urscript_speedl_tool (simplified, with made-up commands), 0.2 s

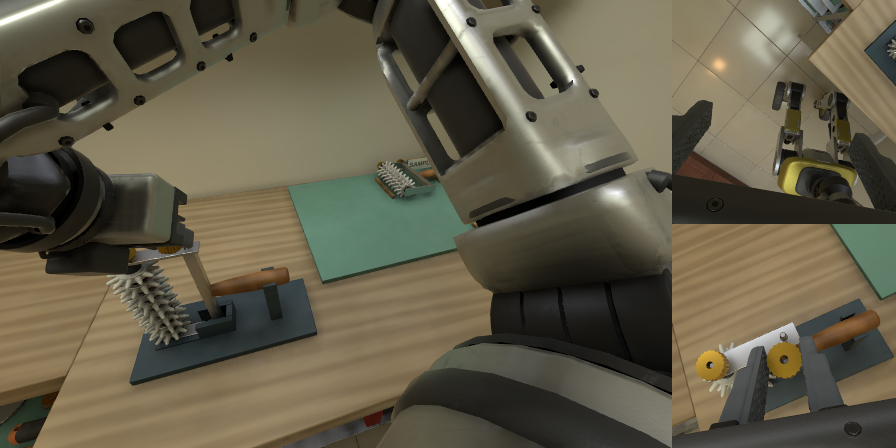R -189 192 231, -5 77 63, 100 0 8, 26. L -396 -30 -27, 0 100 0, 70 0 72, 110. Base. Head -46 37. Camera 1271, 0 60 80, 100 0 0

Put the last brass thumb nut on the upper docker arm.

right: speedl(in_tool([0.034, -0.002, 0.036, 0.00, 0.00, 0.00]), a=5)
right: rq_move(213)
left: speedl(in_tool([0.000, 0.000, 0.000, 0.00, 0.00, 0.00]), a=5)
left: rq_move(0)
set_base([0.000, 0.000, 0.00])
set_head([0.00, 0.00])
